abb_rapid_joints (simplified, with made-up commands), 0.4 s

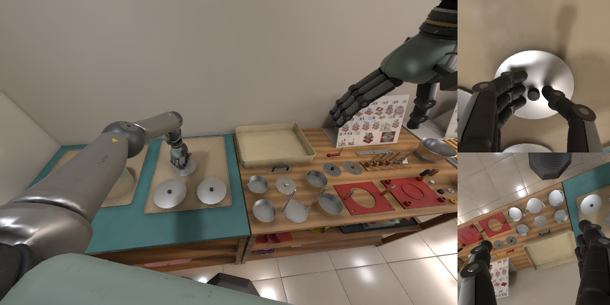R joints 158 30 -134 101 -82 54 52, 470 -238 549, 0 0 -100, 0 100 0, 126, tips 0 -75 145, 23 74 147, 0 74 147, -23 74 147. L joints 77 23 -120 32 -60 22 -105, 655 376 30, -1 0 -100, 84 -54 0, 24, tips 0 21 145, 23 -18 146, 0 -20 147, -23 -18 146. Torso joints 889. Base. Camera 132 14 755, 66 12 -74, 18 -98 0
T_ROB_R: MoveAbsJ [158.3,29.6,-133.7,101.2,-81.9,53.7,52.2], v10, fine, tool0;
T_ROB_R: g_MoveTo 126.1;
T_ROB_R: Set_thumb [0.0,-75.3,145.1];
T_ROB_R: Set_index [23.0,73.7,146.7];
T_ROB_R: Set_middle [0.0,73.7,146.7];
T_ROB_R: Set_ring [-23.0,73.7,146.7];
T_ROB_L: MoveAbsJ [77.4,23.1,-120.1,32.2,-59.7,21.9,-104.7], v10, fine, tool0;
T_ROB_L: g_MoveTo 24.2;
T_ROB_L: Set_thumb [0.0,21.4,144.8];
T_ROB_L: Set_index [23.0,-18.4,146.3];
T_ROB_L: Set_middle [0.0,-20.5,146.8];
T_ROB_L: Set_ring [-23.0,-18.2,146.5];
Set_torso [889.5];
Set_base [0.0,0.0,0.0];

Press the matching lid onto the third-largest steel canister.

T_ROB_R: MoveAbsJ [158.3,29.5,-133.8,101.1,-81.9,53.7,52.2], v10, fine, tool0;
T_ROB_R: Set_index [23.0,73.6,146.8];
T_ROB_R: Set_middle [0.0,73.6,146.8];
T_ROB_R: Set_ring [-23.0,73.6,146.8];
T_ROB_L: MoveAbsJ [77.1,23.2,-120.0,31.9,-59.3,22.4,-104.9], v10, fine, tool0;
T_ROB_L: g_MoveTo 0.0;
T_ROB_L: Set_thumb [0.0,-8.8,130.7];
T_ROB_L: Set_index [23.0,-1.5,140.2];
T_ROB_L: Set_middle [0.0,-0.5,140.8];
T_ROB_L: Set_ring [-23.0,-0.2,140.3];
